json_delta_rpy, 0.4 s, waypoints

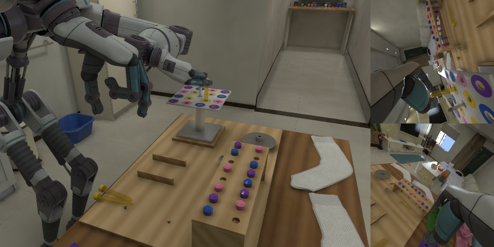R 755 -346 347, 1 0 -100, 96 26 1, 46, tips 21 12 153, 22 103 155, 9 54 93. L 736 132 252, 49 78 -38, -85 53 0, 6, tips 22 -40 153, 24 -76 155, 9 -56 78. Base. Camera 1095 -751 571, -39 80 -45, 90 44 -1

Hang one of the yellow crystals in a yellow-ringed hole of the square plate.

{"right": {"position": {"x": -0.1, "y": -0.3, "z": -0.3}, "grip": 0.39, "thumb": {"thumb_x": 0.1, "thumb_y": 0.1, "thumb_z": 0.0}, "index": {"index_x": -0.4, "index_y": 0.3, "index_z": 0.0}, "middle": {"middle_x": 0.0, "middle_y": 0.0, "middle_z": 0.1}}, "left": {"position": {"x": -1.8, "y": -0.9, "z": -60.0}, "rotation": {"roll": 0.0, "pitch": -0.1, "yaw": -0.1}, "grip": 0.00, "thumb": {"thumb_x": 0.3, "thumb_y": -11.8, "thumb_z": -3.3}, "index": {"index_x": 1.8, "index_y": 11.6, "index_z": -3.6}, "middle": {"middle_x": 0.0, "middle_y": 0.6, "middle_z": 0.6}}, "base": {"forward": 0.7, "left": 0.3, "turn_left": 0.0}}
